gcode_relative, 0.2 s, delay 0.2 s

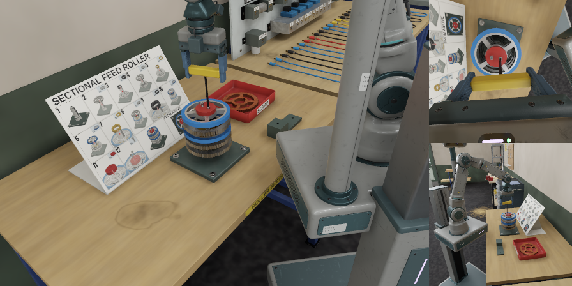R 254 392 280, 0 0 -100, -51 -86 0, 89. Base. Camera -597 429 682, 80 -4 -59, -11 -99 -7

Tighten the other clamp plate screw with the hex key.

G91 G1 X0.2 Y0.0 Z6.0 A0.1 B0.1 C5.1 S79.1
